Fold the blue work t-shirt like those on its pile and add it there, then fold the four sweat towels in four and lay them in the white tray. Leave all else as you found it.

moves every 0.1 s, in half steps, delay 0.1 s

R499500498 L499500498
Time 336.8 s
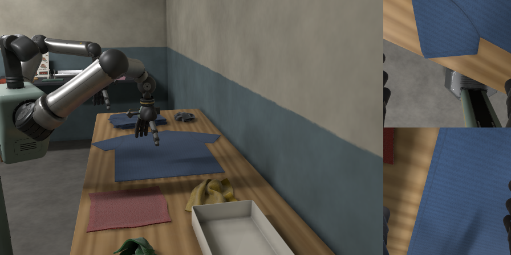C517 R455625618501600500442500582126t500425645i523574647m500574647r477574647e437537546 L380611716500600500557500418126t500576645i523426647m500426647r477426647e306532710

R500496496502504499500 L498496501503498498500
R503490493502510499500 L499488506507496496500
R505482490502514499500 L499480510507496493500
R506478487503518498500 L500478512509496492500
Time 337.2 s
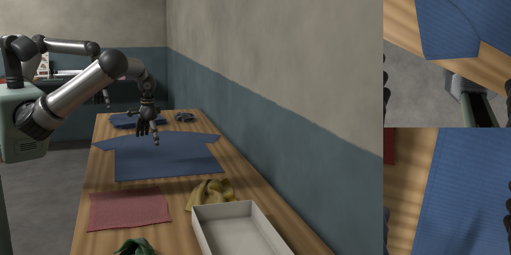C517 R455623617501600501447500585126t500425645i523574647m500574647r477574647e437537545 L380610718502600503559501419126t500576645i523426647m500426647r477426647e305532710

R506478487503520498500 L501476513513494491500
R507476486503522498500 L501472513515492490500
R510472482505526497500e489488476 L502470518516492487500
R509470480505528497500e482480476 L500468519516492487500
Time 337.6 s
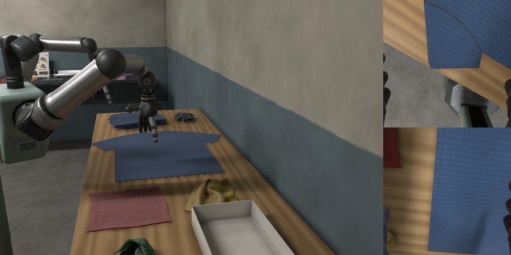C517 R457618614503600504461498592126t500425645i523574647m500574647r477574647e436537541 L381604721509599513563504423126t500576645i523426647m500426647r477426647e301530709

R509466480506528498500e480480477 L501466521517492486500
R511466481506530498500 L503464519519490485500
R511464481505532497500 L504462521519490485500
R512464478505534497500 L504460524519490485500
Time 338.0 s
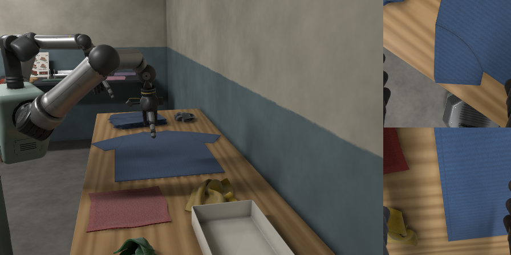C517 R460611610506600507482494598126t500425645i523574647m500574647r477574647e433533535 L382596726518595527569507428126t500576645i523426647m500426647r477426647e296529708

R512462478505534497500e485488477 L502460525521490484500
R512462478505534497500e477478479 L501460523521490484500
R512460478507536496500e476478482 L504458524522488483500
R512460478505536497500 L504458524522488483500
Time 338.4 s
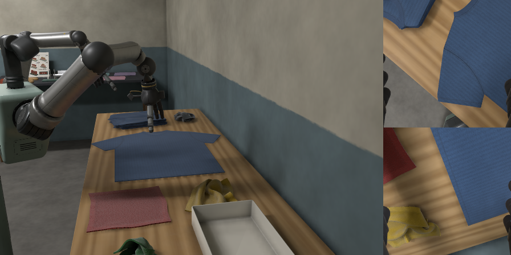C517 R463602605510599510508489599126t500425645i523574647m500574647r477574647e430530530 L383587732526587542575509435126t500576645i523426647m500426647r477426647e292528706

R514460477505536497500 L505458526522490483500
R512460478507536496500 L503458527521490484500
R512460478508536497500 L503458527521488484500e493488485
R514460477506536498500e481486489 L504460524522488483500
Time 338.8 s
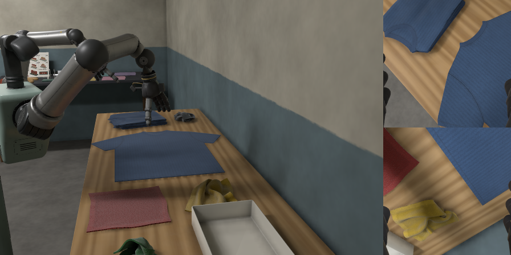C517 R466593601516598511535484592126t500425645i523574647m500574647r477574647e426528526 L384578739532575558582509443126t500576645i523426647m500426647r477426647e290526705

R514462477505534497500e472476494 L504460524522490483500
R510462479505534497500e473478496 L502462525521490484500
R509464480505534497500e481486496 L502462525519490485500
R511464481505532497500e484488498 L505462523519490485500
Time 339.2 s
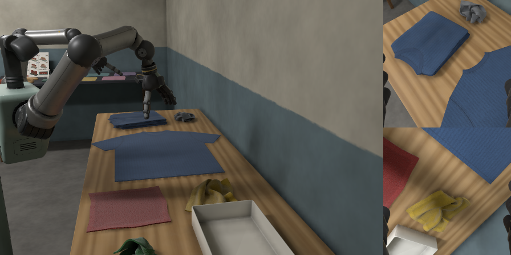C517 R469585596520597511558479579126t500425645i523574647m500574647r477574647e421525523 L385569745535561571587508451126t500576645i523426647m500426647r477426647e289524702

R513466480505530497500e484486501 L504464521519490485500
R510468482505528497500e479482501 L503468519519490485500
R508470483505528497500e479482504 L501470521518490488500
R508470483503526498500e480484506 L500470519517492489500
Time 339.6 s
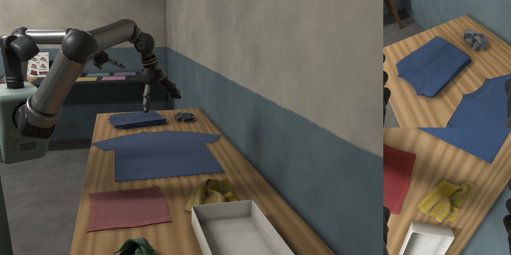C517 R472577592524596510573475563126t500425645i523574647m500574647r477574647e418522523 L387561750535547581591504459126t500576645i523426647m500426647r477426647e290522701

R509474485503524498500e483484506 L501474516514494489500
R506478487503520498500e483486506 L503476515512494490500
R504480488503518498500e484488505 L501480513512494492500
R505482490503516498500e487490506 L500482512510494493500
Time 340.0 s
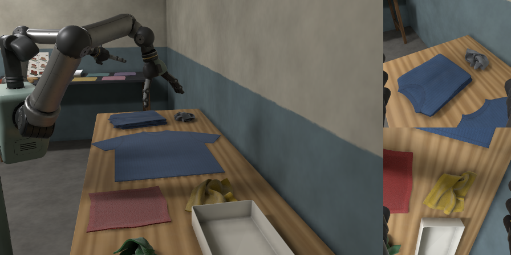C517 R474572589527596508583472549126t500425645i523574647m500574647r477574647e413518524 L387555754534535587593501464126t500576645i523426647m500426647r477426647e292521699

R503488493502510499500 L500488507506496494500
L498496501
hold
hold
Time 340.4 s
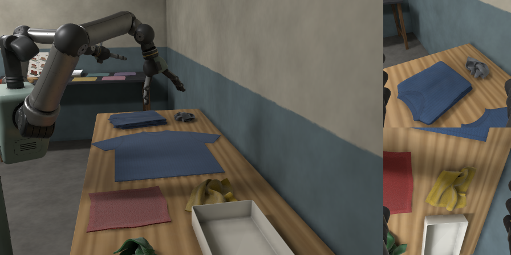C517 R475570588528596508586471543126t500425645i523574647m500574647r477574647e412517525 L388553755533531589594500466126t500576645i523426647m500426647r477426647e293521699

hold
hold
R496500498
L496500498
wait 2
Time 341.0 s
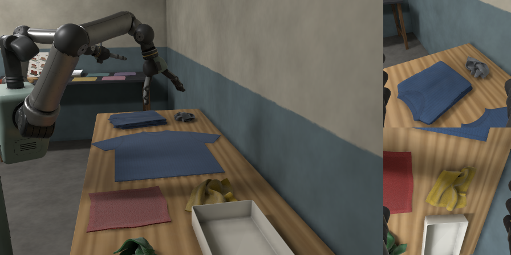C517 R474570588528596508585471543126t500425645i523574647m500574647r477574647e411517525 L387553755533531589594500466126t500576645i523426647m500426647r477426647e293521699

hold
B501504495
B502513483
B505526466
L495502503500500500500 B507538452
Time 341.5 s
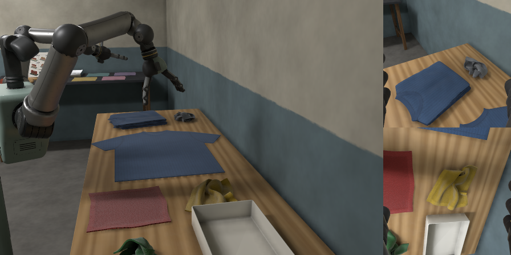C517 R474570586528596507586471541126t500425645i523574647m500574647r477574647e409517525 L390552755534531589593500464126t500576645i523426647m500426647r477426647e294521701

B509547441
B511552435
B511551434
B510548437
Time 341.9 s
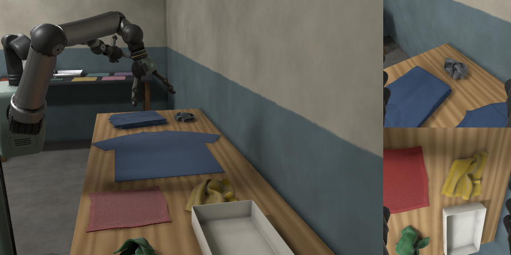C517 R464570578529596502592471526126t500425645i523574647m500574647r477574647e390517528 L411553759549531581586500448126t500576645i523426647m500426647r477426647e307521722

B509542445
B507533457
B504521472
hold
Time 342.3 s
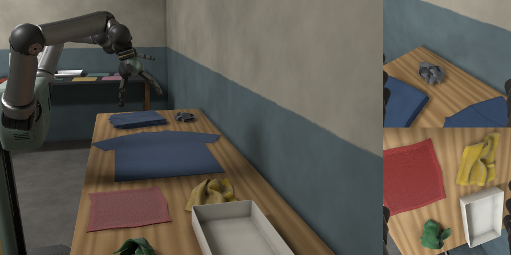C517 R454569573529596497595471510126t500425645i523574647m500574647r477574647e373517535 L432553760562531572576500435126t500576645i523426647m500426647r477426647e323521739

hold
hold
hold
hold
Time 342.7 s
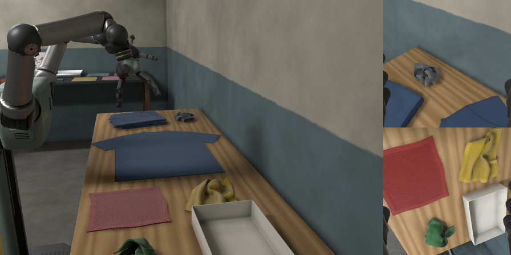C517 R453570571529596497595471508126t500425645i523574647m500574647r477574647e371517535 L434552758563531571575500433126t500576645i523426647m500426647r477426647e325521741

hold
hold
hold
R497504499500496500500t500501500i500499500m500499500r500499500 L492506495498500501500t500498500i500502500m500502500r500502500
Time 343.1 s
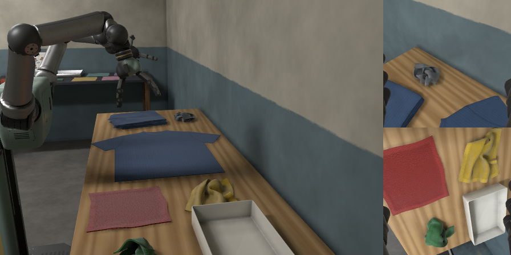C517 R453570571529596497595471508126t500425645i523574647m500574647r477574647e371517535 L434553759563531571575500433126t500576645i523426647m500426647r477426647e325521741

R498506501498490501500t500505500i500495500m500495500r500495500 L487514494495500503500t500495500i500505500m500505500r500505500
R498510501497482502500t500508500i500492500m500492500r500492500 L480520491491498504500t500492500i500508500m500508500r500508500
R498514501496478500500t500510500i500490500m500490500r500490500 L475526487489498505500t500490500i500510500m500510500r500510500
R498520501496472500500t500510500i500490500m500490500r500490500 L470534484487498506500t500490500i500510500m500510500r500510500
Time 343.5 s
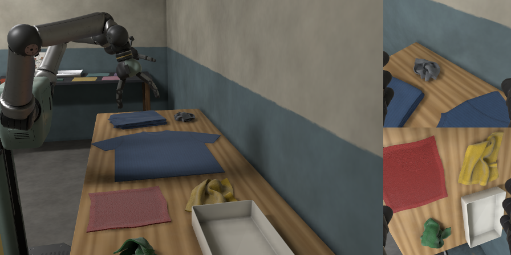C517 R453571571529596497595472516121t500429645i523568647m500568647r477568647e371517535 L432555757562535570575499434121t500571645i523431647m500431647r477431647e325521742

R497524502494466502500t500508499i500490499m500490499r500490499 L464540481484498508500t500492500i500510500m500510500r500510500
R496526505493464504500t500507499i500489499m500489499r500489499 L464542481482496509500t500493500i500511500m500511500r500511500e488500503
R494524506495464503500t500506500i500489500m500489500r500489500 L464542481482496509500t500494500i500511500m500511500r500511500e488498500
R494524506494466502500t500507500i500489500m500489500r500489500 L465542482484498508500t500493500i500511500m500511500r500511500e488500503
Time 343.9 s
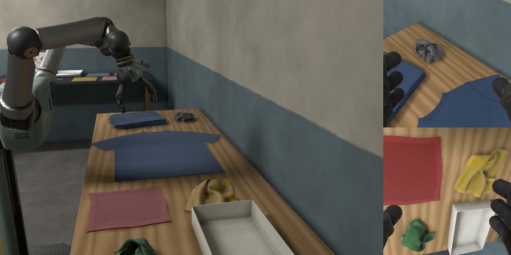C517 R453576572527596500588475539098t500440645i523555646m500555646r477555646e372519533 L425564754559546566576495436098t500561646i523444647m500444647r477444647e322522743

R494526506494466502500t500508500i500489500m500489500r500489500 L465542482484498508500t500493500i500511500m500511500r500511500e487504506
R494526509494464502500t500509500i500489500m500489500r500489500 L465542482482496509500t500492499i500511500m500511500r500511500e487504506
R494526509494464502500t500509500i500489500m500489500r500489500e514516489 L467542483480496510500t500491499i500511500m500511500r500511500e488506508
R494526509495466503500t500510499i500488500m500488500r500488500e517516489 L467540483482498509500t500490500i500512500m500512500r500512500
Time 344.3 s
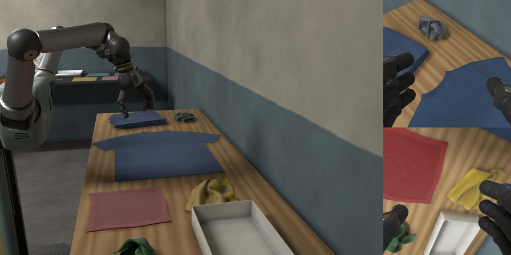C517 R452582574525597502575479563077t500447645i523542646m500542646r477542646e373521531 L418574750554558561578492438078t500553646i523458647m500458647r477458647e319522745

R491528508495466503500t500510500i500489500m500489500r500489500 L467540483484498508500t500490500i500511500m500511500r500511500
R490528511494464502500t500510500i500495500m500495500r500495500 L467542483482498509500t500490500i500505500m500505500r500505500
R490528511492464503500t500510500i500496500m500496500r500496500e516512495 L467542483483496511500t500490500i500504500m500504500r500504500
R492528510493466504500t500511500e522518493 L469540485483496511500t500490500
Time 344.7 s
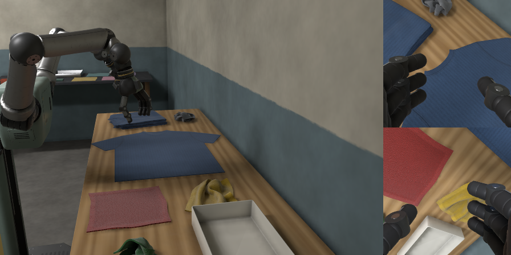C517 R451588576523597504556484581054t500458645i523530647m500530647r477530647e375524528 L411583746549569554580489441055t500543645i523470647m500470647r477470647e317525748

R494530509495466503500t500502500 L471540485482498509500t500496500i500501500m500501500r500501500
R490530511494464502500t500508498i500494499m500494499r500494499 L470540484481498508500t500494499i500505499m500505499r500505499
R487528513494464502500t500502500i500499500m500499500r500499500 L470538484484498508500t500498500i500501500m500501500r500501500
R489528512495466503500t500502500 L471538485484498508500t500495500
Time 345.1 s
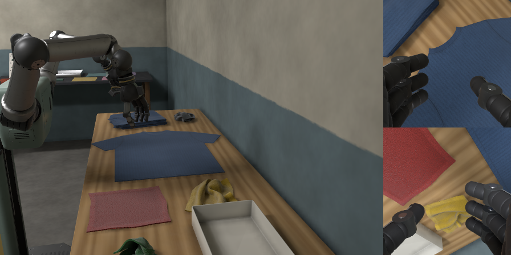C517 R449594578519598504532490594044t500466645i523527646m500527646r477527646e379527527 L404592742543578545582487444045t500535645i523472647m500472647r477472647e315529752

R492532510495466503500t500508499i500498500m500498500r500498500 L474540486482496509500t500494499i500502499m500502499r500502499e493516514
R490532511494466502500t500501500i500502500m500502500r500502500e518518495 L474538486482496509500t500488497i500506498m500506498r500506498
R487530513494466502500t500502500e519520492 L474536486484498508500t500498500i500499500m500499500r500499500
R484532515497464502500i500502500m500502500r500502500e513512499 L474538486482498509500
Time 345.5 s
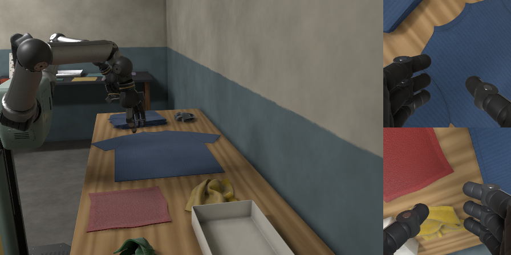C517 R448601581516599504507495600037t500471644i523526646m500526646r477526646e382529527 L399601739537586535584486448035t500528644i523475646m500475646r477475646e314533755

R483532518497464502500 L477540486482498509500t500504501e502534525
R483534521497464502500 L477538486484498508500e504540528
R481534522497464502500e518514502 L477538486484496508500
R479536523495464503500e526522500 L479538485484494508500
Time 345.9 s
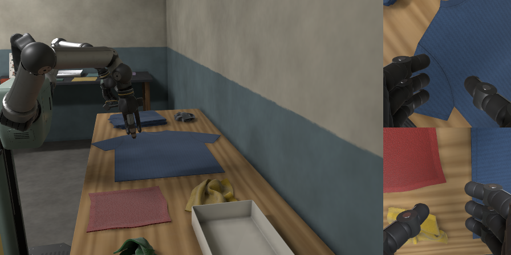C517 R444608585513599505479498598039t500471645i523528646m500528646r477528646e384531527 L394609736530592525586485451038t500529645i523473647m500473647r477473647e313540761

R481536522497466502500 L479538485487492509500
R479536523497466502500 L480536487490488507500
R477536524497464502500 L480536487492484505500
R479536523495464503500 L480536487493482504500
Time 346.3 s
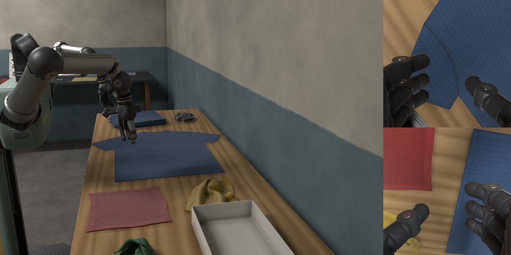C517 R440616590510599504454501589039t500471645i523528646m500528646r477528646e389534528 L389618733524596517590485458039t500530645i523472647m500472647r477472647e314544763

R480536525495466503500 L480536487493482504500
R480538525497466502500 L480538487493484504500
R481536522497464502500e525520510 L480536487493484504500
R481536519497464502500 L480536487493482504500
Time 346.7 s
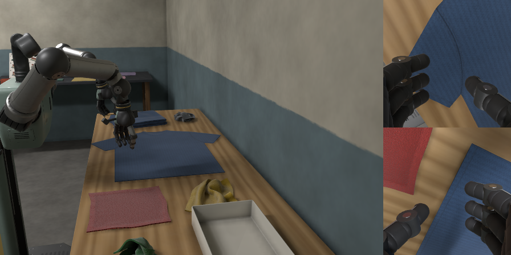C517 R436624596507600503432503574039t500471645i523528646m500528646r477528646e393535532 L385626730518597515595486471039t500530645i523472647m500472647r477472647e316547765

R484536520497464502500 L482536488493482504500
R486534519497464502500 L482534488494482506500e517522511
R485534517498466501500 L481534489494484506500e515522509
R486536516498466501500e523520509 L483534489493484504500
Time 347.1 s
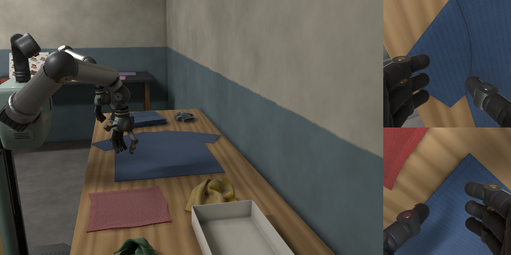C517 R433632600505600501414503552039t500471645i523528646m500528646r477528646e398538536 L381634727513598512598489485039t500530645i523472647m500472647r477472647e318550766

R488536515498464501500e527528509 L483534489493482504500
R490536514499464503500 L483534489493482504500
R489536517499464503500 L485534488493482504500
R488536515501464502500 L483532489493482504500
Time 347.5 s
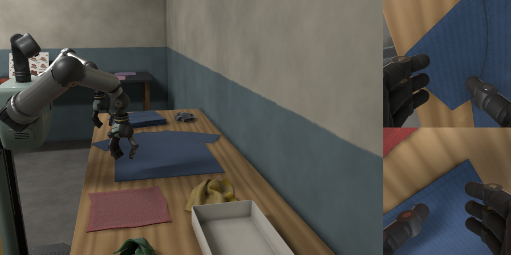C517 R431640604503600501404503527039t500471645i523528646m500528646r477528646e403543538 L378641725508599508600492499039t500530645i523472647m500472647r477472647e320554767

R490536514501464502500 L485532491493484504500
R492534513498466501500e521520517 L486532490493484504500
R493534512498466501500e523530514 L487532492493482504500
R493530512499470503500e519526511 L488528493493484504500
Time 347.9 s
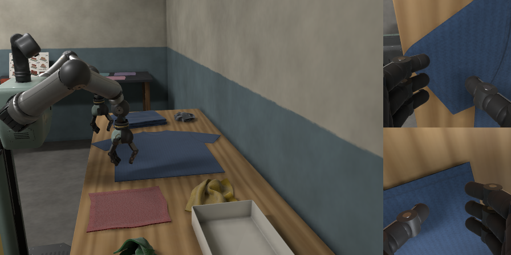C517 R429648607501600501400501500039t500471645i523528646m500528646r477528646e407546542 L375649723504600504599496512039t500530645i523472647m500472647r477472647e322557769

R494524509500476500500e513514513 L491522494495488503500
R494518506500480500500 L492518495497492502500
R495514503500486500500 L493512497498494501500
R498508501500494500500 L496506498
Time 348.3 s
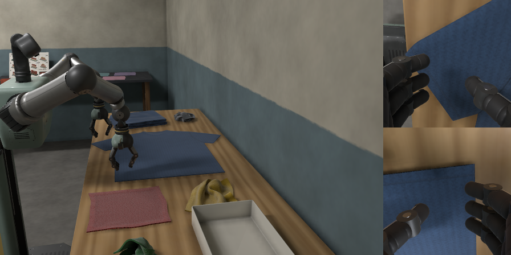C517 R428654609500600500402500480039t500471645i523528646m500528646r477528646e410550545 L373654722501600500598499522039t500530645i523472647m500472647r477472647e322560770

hold
hold
R497504499 L497506499499500503500
R494512499501500502500 L497514499
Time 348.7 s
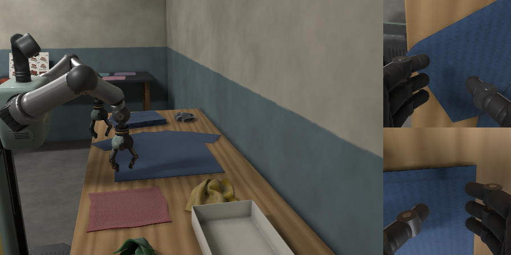C517 R428655610500600500403500477039t500471645i523528646m500528646r477528646e411550545 L373655722501600500597499523039t500530645i523472647m500472647r477472647e323561770

R493522497499500503500 L496522498
R493528497499500503500 L496526498499500503500e512524507
R492530498 L496528498e513532508
R493528497499500503500 L496530498499500503500
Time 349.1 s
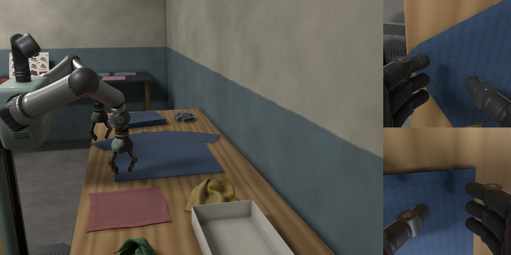C517 R427659609498600500403498477039t500471645i523528646m500528646r477528646e412553546 L372659721498600500597502523039t500530645i523472647m500472647r477472647e325563770

R493524497 L494524499
R494518499 L497516499
L497508499
L497502499500500500500
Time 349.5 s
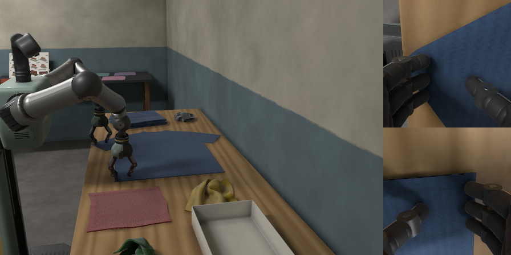C517 R426664609497600499403497477039t500471645i523528646m500528646r477528646e414556547 L372664721497600499597503523039t500530645i523472647m500472647r477472647e327567771

hold
L499500498
hold
hold
L499500498
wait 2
R499502498
L499502498
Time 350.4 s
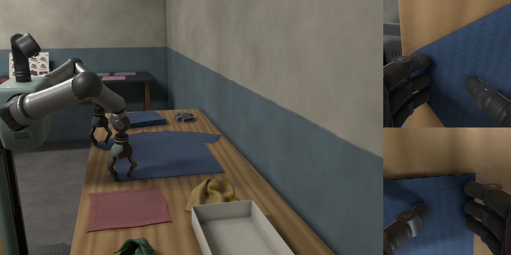C517 R426664609497600499403497477039t500471645i523528646m500528646r477528646e414556547 L372665721497600499597503523039t500530645i523472647m500472647r477472647e327567771

R499504498 L499504498
R497506499
R497506499 L497504499
R497506499
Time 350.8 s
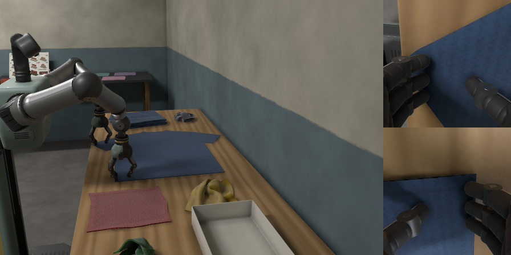C517 R426665609497600499403497477039t500471644i523528646m500528646r477528646e414556547 L372665721497600499597503523039t500529644i523472647m500472647r477472647e327567771

Rt500499501 L499504498
Lt500500501
hold
L497504499t500501501
R497504499
Rt500498501 L497506499499500503500
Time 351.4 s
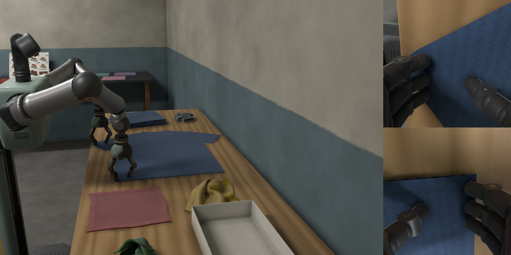C517 R426665609498600500403498477039t500471645i523528646m500528646r477528646e414556547 L372665721497600499597503523039t500529645i523472647m500472647r477472647e327567771

L497504499
Lt500502501
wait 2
L497506499500500500500
hold
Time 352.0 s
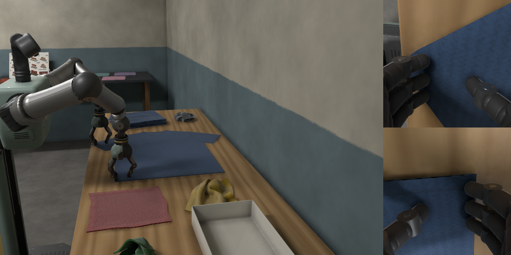C517 R426665609498600500403498477039t500471645i523528646m500528646r477528646e414556547 L372665721497600499597503523039t500529645i523472647m500472647r477472647e327567771

R497506499500498500500 L497504499501500497500
R497506499501498497500 L497504499501500497500t500502501
R497504499501500497500 L497504499501500497500
Rt500498500
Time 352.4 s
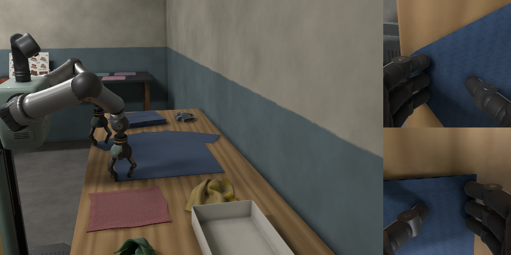C517 R425665609500600500403500477039t500471645i523528646m500528646r477528646e414556547 L372665721500600500597501523039t500529645i523472647m500472647r477472647e326568771

R499506498t500498500 L499506498
Lt500502500
Li500499500m500499500r500499500
hold
Rt500497501
Rm500501501
Ri500501501r500501501 L497504499
Rt500500501 L500504500t500499500
R500506500t500507498i500497499m500497499r500497499 Lt500493499i500503500m500503500r500503500
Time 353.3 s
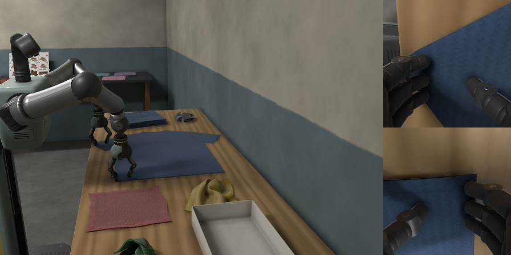C517 R426665609499600500403499477040t500470645i523528646m500528647r477528646e414556546 L372665721500600500597500523040t500530645i523472646m500472646r477472646e326568771

R503506501t500515496i500492498m500492498r500492498 L503506501t500486496i500507499m500507499r500507499
R503506501t500522492i500488497m500488497r500488497 L503504501t500479492i500512497m500512497r500511497
R503504501t500521492i500488497m500488497r500488497 L503504501t500479492i500513497m500512497r500512497
R503502501t500515494i500490498m500490498r500490498 L503504501t500484494i500510498m500510498r500510498
